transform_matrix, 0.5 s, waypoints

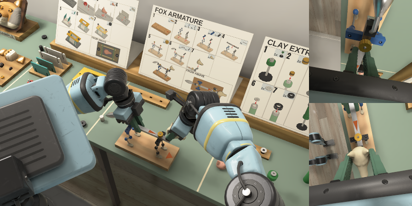R 574 -102 185, 0 41 -91, 100 1 0, 37. L 573 32 127, 1 -34 -94, 100 1 0, 13. Base. Camera 62 -343 991, 56 34 -76, 49 -87 -3
right matrix: -0.010 1.000 0.000 0.574 0.913 0.010 0.408 -0.102 0.408 0.004 -0.913 0.185; gripper: 0.037
left matrix: -0.010 1.000 0.006 0.573 0.941 0.012 -0.339 0.032 -0.339 0.002 -0.941 0.127; gripper: 0.013
base: 0.000 0.000 0.000

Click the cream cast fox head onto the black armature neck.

right matrix: -0.007 1.000 -0.006 0.574 0.914 0.009 0.405 -0.101 0.405 -0.002 -0.914 0.171; gripper: 0.031
left matrix: -0.011 1.000 0.007 0.573 0.945 0.013 -0.328 0.033 -0.328 0.003 -0.945 0.127; gripper: 0.009
